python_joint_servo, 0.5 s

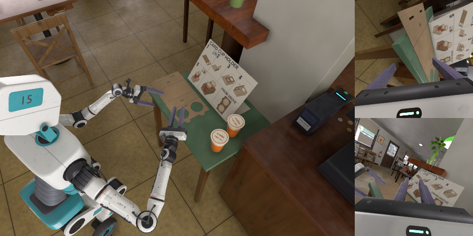R joints 12 73 -9 112 -53 3 111, 596 -317 946, 89 44 13, 39 -87 30, 35. L joints 43 -7 -20 76 -149 59 66, 685 -76 750, 62 -63 -47, 29 -37 88, 128. Torso joints 134. Base. Camera 10 -750 1952, 44 33 -83, 61 -79 1
right.servo_j([0.208, 1.268, -0.160, 1.960, -0.924, 0.048, 1.934])
right.gripper.move(0.035)
left.servo_j([0.754, -0.122, -0.358, 1.320, -2.595, 1.038, 1.145])
left.gripper.move(0.128)
torso.move(0.134)
base.move(0.000, 0.000, 0.000)

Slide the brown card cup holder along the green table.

right.servo_j([0.280, 1.325, -0.315, 2.008, -0.850, -0.123, 2.004])
left.servo_j([0.807, -0.124, -0.404, 1.235, -2.585, 0.984, 1.233])
